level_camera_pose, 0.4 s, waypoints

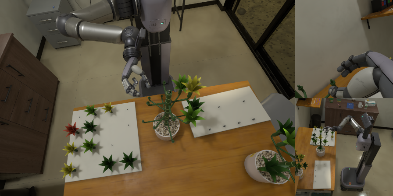R -51 412 253, 61 36 -70, -76 3 -65, 29, tips 12 18 104, 20 60 106, 6 60 106, -8 35 51. Base. Camera 807, -8 88 47, 100 9 0
R487603313561536430424503435029t500500500i500500500m500500500r500500500 B500500500

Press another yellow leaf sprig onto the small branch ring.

R459633309552541425417502444029t500501500r500499505
